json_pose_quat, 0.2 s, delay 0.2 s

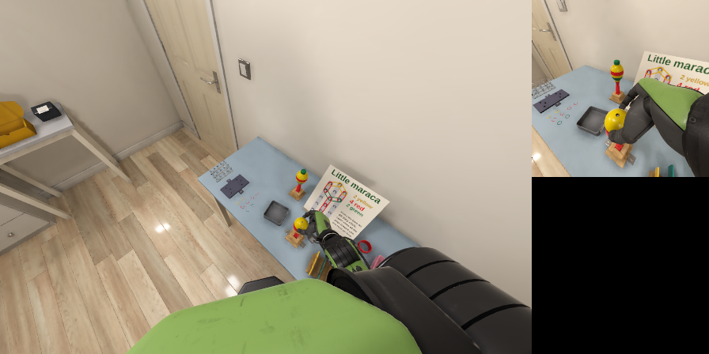R 333 -207 200, 34 43 -84, 79 -62 0, 31, tips 15 15 124, 15 76 125, 6 45 63, -10 43 55. Base. Head -12 55. Camera 121 -15 863, 56 -12 -82, -21 -98 0
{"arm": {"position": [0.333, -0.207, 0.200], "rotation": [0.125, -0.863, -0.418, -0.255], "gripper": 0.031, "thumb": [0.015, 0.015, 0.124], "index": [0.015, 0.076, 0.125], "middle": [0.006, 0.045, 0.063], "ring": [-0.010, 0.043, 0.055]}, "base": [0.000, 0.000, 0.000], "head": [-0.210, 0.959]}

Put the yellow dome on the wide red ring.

{"arm": {"position": [0.333, -0.207, 0.197], "gripper": 0.016, "thumb": [0.016, 0.027, 0.122], "index": [0.016, 0.064, 0.123]}}
